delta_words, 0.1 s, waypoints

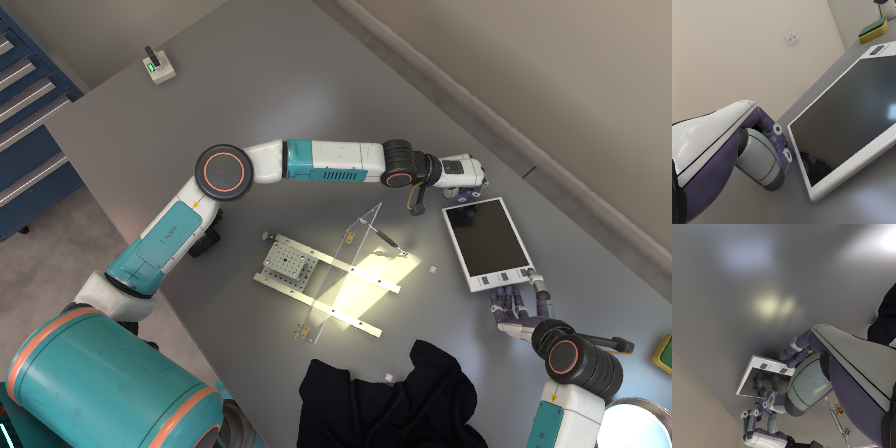R 281 813 186, 2 30 95, -25 92 -28, 47, tips 15 15 122, 21 80 123, 3 75 122, -13 78 119, -28 82 106. L 229 879 397, 38 92 -7, -92 36 -16, 0, tips 21 -44 80, 19 -37 113, 6 -36 87, -9 -31 78, -20 -32 71. Camera 886, -7 93 36, 100 8 0

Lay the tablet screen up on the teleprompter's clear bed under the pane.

R right 1 up 8 away 7 tipaway 7 ccw 2 tipleft 6 open 1t500500500m500502501r500504500l500500500 L right 2 down 6 near 10 tipaway 0t500498500i501498501m501499500r500500500l500500501
